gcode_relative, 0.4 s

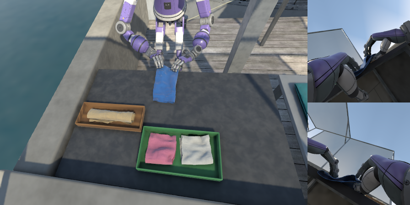R 524 -6 823, 86 40 -31, 28 13 95, 15, tips 15 34 124, 21 64 125, 4 64 125, -13 61 122. L 507 88 776, 66 -49 -57, -45 34 -82, 70, tips 15 -5 125, 21 -89 125, 4 -89 125, -13 -90 122. Base. Camera 1305 132 1647, -51 -16 -85, -13 99 -11

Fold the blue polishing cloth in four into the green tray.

T1 G91 G1 X0.2 Y-0.6 Z-6.4 A0.0 B0.0 C0.0 S3.1
T1 M100 (thumb) 0.0 5.3 0.0
T1 M100 (index) 0.0 -7.5 0.7
T1 M100 (middle) 0.0 -6.3 -0.1
T1 M100 (ring) 0.0 -5.8 0.1
T2 G91 G1 X0.0 Y0.0 Z0.0 A0.0 B0.0 C0.0 S66.5
